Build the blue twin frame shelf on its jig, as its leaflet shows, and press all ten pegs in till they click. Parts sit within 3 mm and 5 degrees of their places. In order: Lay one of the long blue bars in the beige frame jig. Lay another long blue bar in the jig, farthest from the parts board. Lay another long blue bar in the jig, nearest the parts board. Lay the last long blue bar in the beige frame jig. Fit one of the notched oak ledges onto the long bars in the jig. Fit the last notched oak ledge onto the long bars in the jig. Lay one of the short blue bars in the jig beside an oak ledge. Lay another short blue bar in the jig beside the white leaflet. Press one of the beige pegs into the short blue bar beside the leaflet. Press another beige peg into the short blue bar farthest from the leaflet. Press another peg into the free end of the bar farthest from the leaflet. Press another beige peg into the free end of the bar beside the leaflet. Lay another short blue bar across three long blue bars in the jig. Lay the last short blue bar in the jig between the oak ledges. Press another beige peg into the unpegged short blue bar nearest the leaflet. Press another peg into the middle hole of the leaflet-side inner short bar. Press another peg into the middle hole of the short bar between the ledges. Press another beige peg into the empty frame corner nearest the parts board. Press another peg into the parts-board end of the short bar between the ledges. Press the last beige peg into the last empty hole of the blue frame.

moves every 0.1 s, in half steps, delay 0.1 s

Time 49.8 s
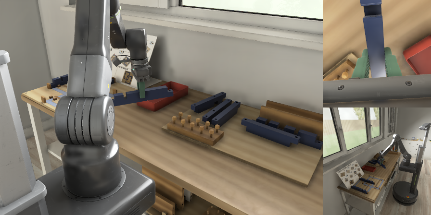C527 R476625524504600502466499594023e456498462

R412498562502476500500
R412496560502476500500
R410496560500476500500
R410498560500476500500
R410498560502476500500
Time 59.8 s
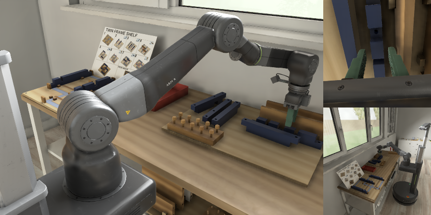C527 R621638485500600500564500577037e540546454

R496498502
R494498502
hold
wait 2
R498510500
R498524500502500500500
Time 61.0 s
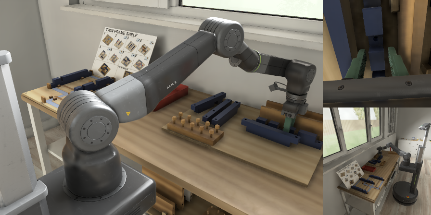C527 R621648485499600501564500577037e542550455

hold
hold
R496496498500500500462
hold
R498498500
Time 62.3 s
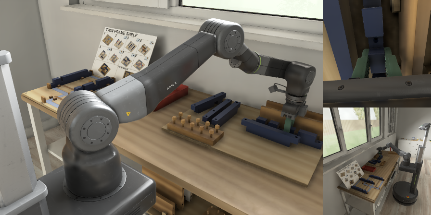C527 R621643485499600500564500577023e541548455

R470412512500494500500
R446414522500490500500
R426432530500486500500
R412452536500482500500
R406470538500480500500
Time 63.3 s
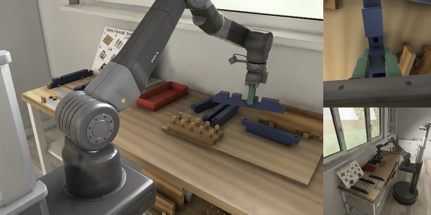C527 R581623502501600500539499592023e512515459

R400500542500478500500
R402500542500478500500
R402500540502480500500
R400498540502480500500
R400500540500478500500
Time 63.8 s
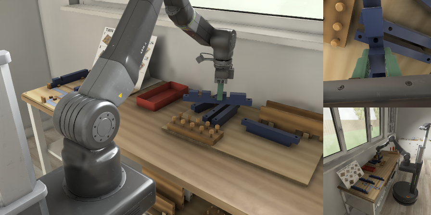C527 R553623513502600501520498598023e496508463

R402500540500478500500
R402500540500480500500
R402498540500480500500
R402500540500478500500
R402500540502478500500
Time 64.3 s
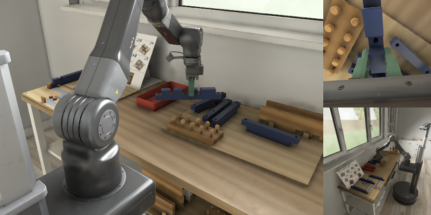C527 R526624525503600501499499600023e481505467

R402500540502480500500
R402500540500480500500
R402500540500480500500
R402500540500480500500
R402500540500478500500
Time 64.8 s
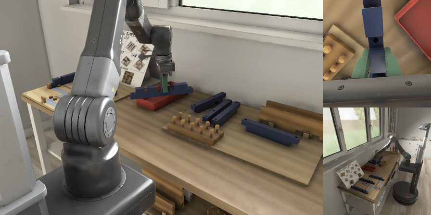C527 R499625536503600502479499598023e467505471

R402500540502478500500
R404500538502478500500
R404498538500480500500
R402498540500480500500
R402500538500478500500
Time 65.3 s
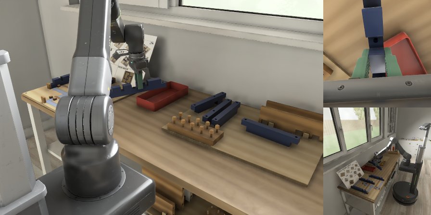C527 R469625548504600502458499591023e453509476

R404500538502478500500
R404498540502480500500
R402500540500480500500
R402500540500478500500
R402500538502478500500
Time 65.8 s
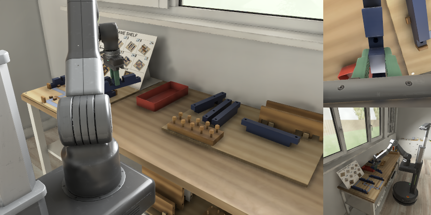C527 R441626560504600503440500580023e439515481

R404502538502480500500
R404504538500480500500
R410510536500480500500
R420514532502482500500
R444516522502488500500
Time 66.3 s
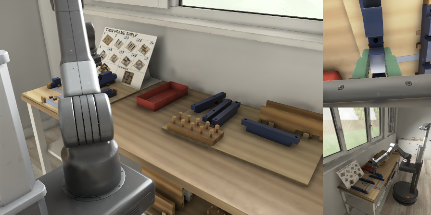C527 R416629570504600504426500567023e425527486

R468516512500494500500
R486510504
hold
hold
hold
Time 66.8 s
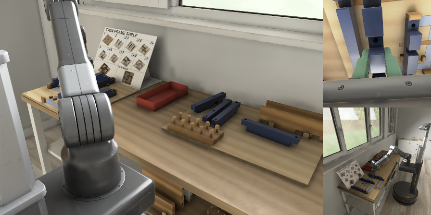C527 R411632572504600504424500565023e423531488

hold
hold
R504498496
R504498494
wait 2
R500496498
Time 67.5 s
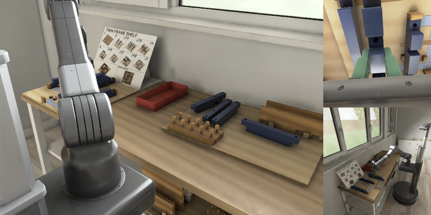C527 R412632572504600504424500565023e423530488

B500506500
B501519501
R498498500500498500500 B502535501
B503547502
R498500500500500500500 B503553502
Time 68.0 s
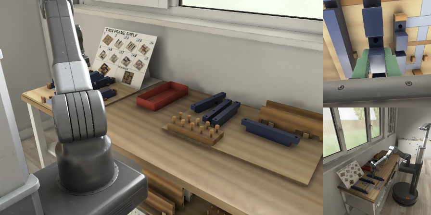C527 R401632581503600504424500565023e413530497

B503552502
B502546501
B502535501
B501521501
hold
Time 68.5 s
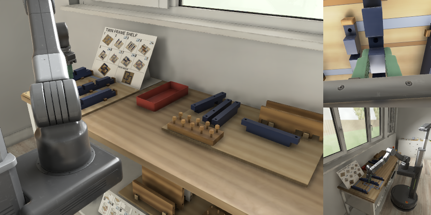C527 R384632596503600504423500564023e396530512

hold
hold
hold
hold
hold
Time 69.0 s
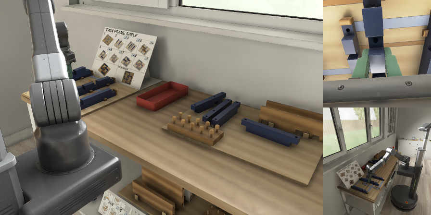C527 R384632596503600505423500564023e396530512

hold
R502506496
R502516496
R502522498
R502522498
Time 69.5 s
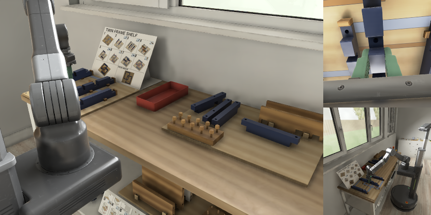C527 R385636596503600505423500564023e396532513

R500522496
R500520496
R498514496
R496506492
R496502492
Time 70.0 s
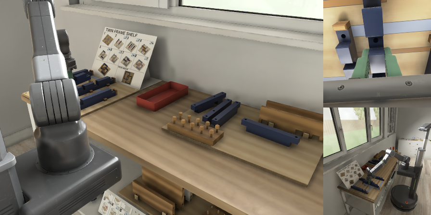C527 R384641595503600505423500564024e395534514

R496502494
R498506494496500502500
R498512494494500504500
R500518496494500504500
R500522498496500504500
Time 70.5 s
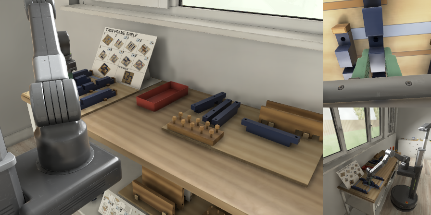C527 R384644595501600501424500565024e396536515

R500522500
R500518498
R500512498
R500508498
R500504498500500500500
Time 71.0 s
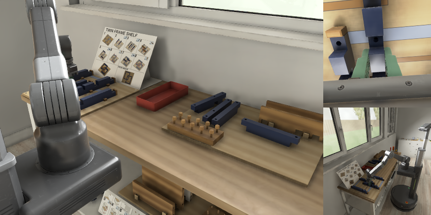C527 R384647595500600500424500565024e396539517

hold
hold
R500498498
hold
hold
hold
R500496498
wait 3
R500496498500500500510
R500498498
hold
hold
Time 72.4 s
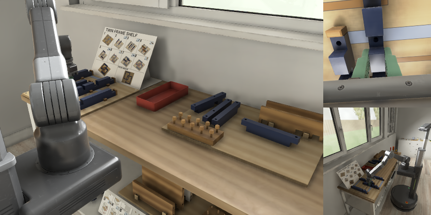C527 R384647595500600500424500565031e396540517

hold
hold
R502480496
R504460496
R512432494500502500500
R524414490500506500492
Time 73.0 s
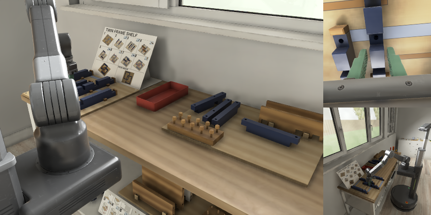C527 R385642595500600500424500565033e397535515

R548412484500512500500
R570426478500516500500
R588448474500520500500
R598466470500524500500
R602482468500524500500
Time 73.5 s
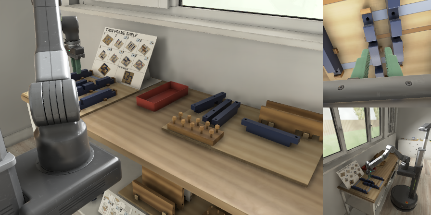C527 R405622589500600500436500577025e409519508

R602490468500524500500
R604496468500526500500
R604498470500526500500
R604500468500524498500
R602500468500524498500
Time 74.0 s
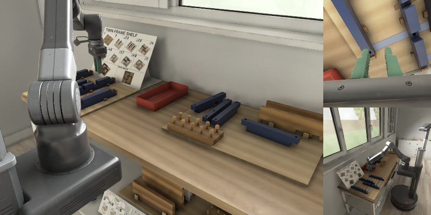C527 R434621582500600500456499590025e424512504

R602500468500524500500
R604498468500524500500
R604498468500526498500
R604500468498526498500
R602500468500524500500
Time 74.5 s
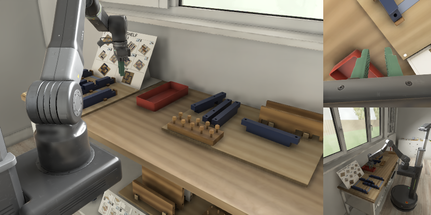C527 R463622574500600500479500598025e438510502

R602500468500524500500
R604498468500526500500
R604498468500526500500
R604498468500524498500
R604500468500524498500
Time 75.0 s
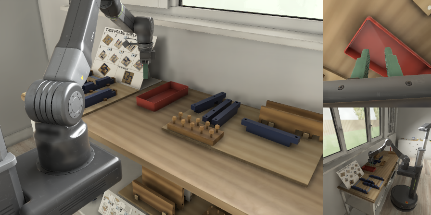C527 R489622567499600500501500600025e453511499

R602500468500524500500
R602500468500524500500
R602500468500524498500
R604498470500526498500
R604498470500526500500
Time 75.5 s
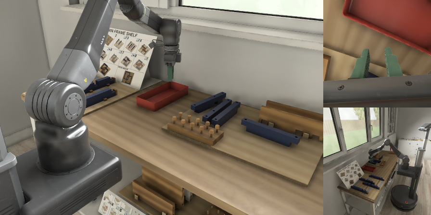C527 R520622558500600500526500596025e469516497

R602500468500524500500
R602500468500524500500
R602500468500524498500
R602504468500526498500
R600506470500526500500
